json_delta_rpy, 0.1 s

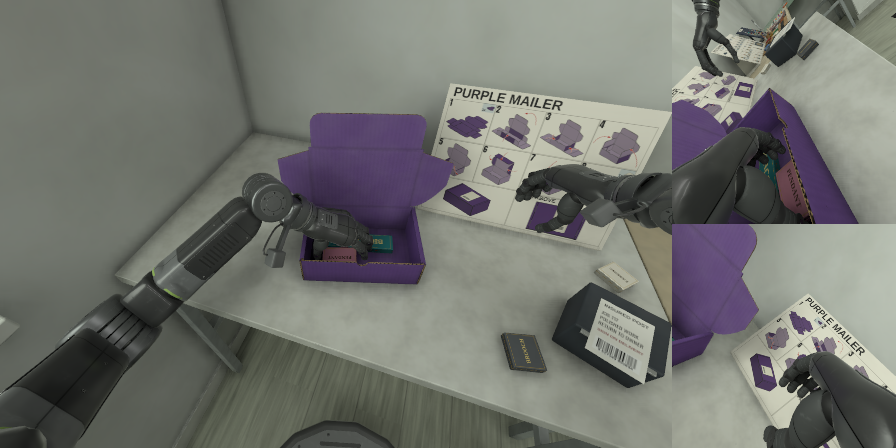R 503 -340 160, 25 7 -97, 93 25 26, 51, tips 15 14 124, 21 80 126, 4 80 126, -13 80 122, -27 83 109. L 477 13 35, 17 -10 -98, -2 99 -11, 87, tips 15 6 125, 21 -96 125, 4 -96 125, -13 -96 122, -27 -95 107. Base. Head 3 44. Camera 109 2 544, 67 4 -74, 5 -100 -1

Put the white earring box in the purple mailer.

{"left": {"position": {"x": -0.3, "y": 0.0, "z": 12.6}, "grip": 0.88}}
